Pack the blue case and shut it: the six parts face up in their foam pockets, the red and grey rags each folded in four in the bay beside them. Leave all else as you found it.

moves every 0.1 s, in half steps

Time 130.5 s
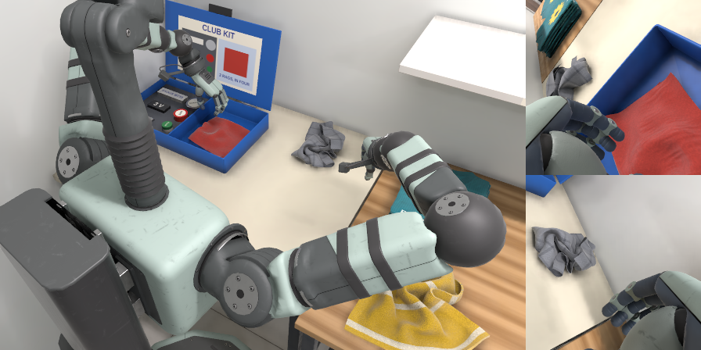C544 R557668435502598518507482598034t513516604i517563605m503563605r490563602e559600336 L460682511492600505410491543034t513484604i518437605m503437605r489437602e412597468

R488514533510500500500 L575486472501462494500e509484488
R489514531510500500500 L579490471501462494500
R489514531510500500500 L581492470499462493500
R488514533509500498500 L582492471499462493500
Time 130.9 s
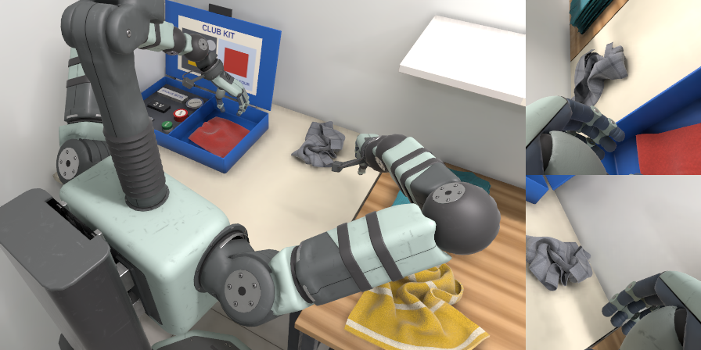C544 R555671443502597524507476597034t513516604i517563605m503563605r490563602e560602342 L477680506494600503402494517034t513484604i518437605m503437605r489437602e415593466

R488514533509502498500 L579492474502462493500
R489512534510502500500 L578494479501462494500
R488512533510500500500 L579498484501462494500
R488514533510500500500 L578502492499462493500
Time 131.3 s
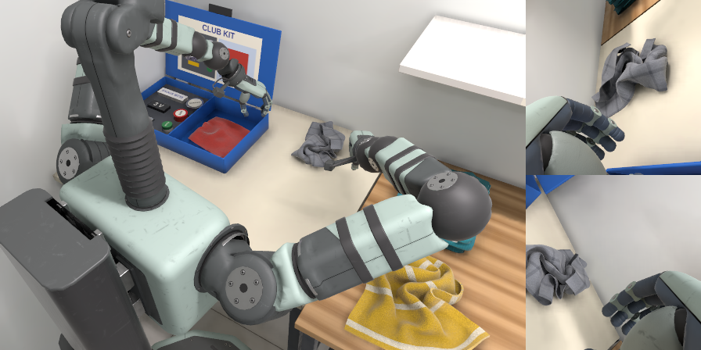C544 R553674450503595530508470595034t513516604i517563605m503563605r490563602e561604349 L493680502497600503401497489034t513484604i518437605m503437605r489437602e423591463

R489514534510500500500 L578504499501462492500
R489514534510500500500 L577506511502462493500
R489512531509500498500 L576510516501462494500
R489512529509502498500e503522530 L575514525501462494500
